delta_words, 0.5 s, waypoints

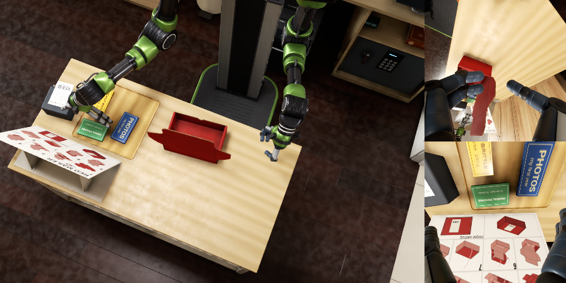R -489 1622 657, -4 99 -14, 95 -1 -32, 126, tips 0 -103 127, 12 102 129, -12 102 129. L 221 1553 512, -39 92 -4, 10 0 -100, 35, tips 0 26 130, 12 -25 130, -12 -25 130. Base. Camera 2548, 1 95 32, 100 -1 0

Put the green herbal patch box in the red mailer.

R left 9 down 84 near 1 tipaway 3 cw 1 tipright 1t500522515i500480513m500479513 L right 0 open 1t500501499i500500500m500500500 B500500500
